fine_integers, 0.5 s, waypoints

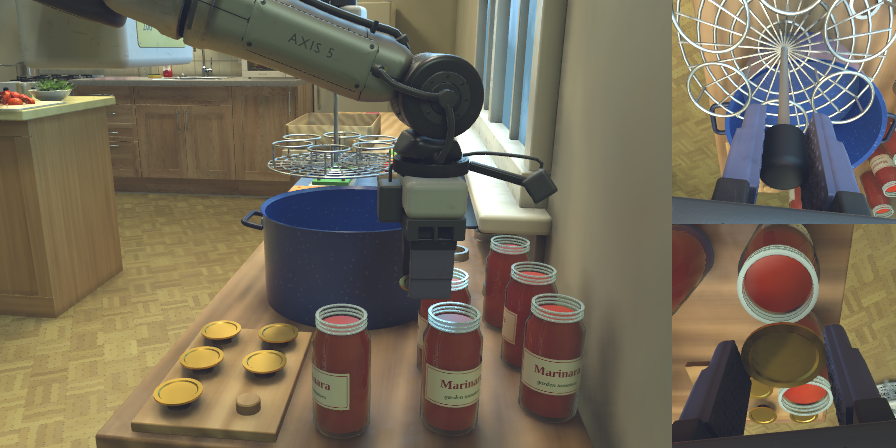R 549 -502 164, -1 1 -100, 13 -99 -1, 50. L 397 -12 340, 0 0 -100, 99 -13 0, 25. Base. Camera 535 -1065 378, -13 95 -28, 99 13 0
54912,-50218,16419,-31225,-2096,93,4951,39674,-1165,33988,-23588,-20672,8,2501,0,0,0

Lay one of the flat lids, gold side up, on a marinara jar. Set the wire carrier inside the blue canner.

57611,-49957,16351,-31284,-2104,-15,4466,43009,-13531,33623,-23626,-20711,15,18,4,14,-3
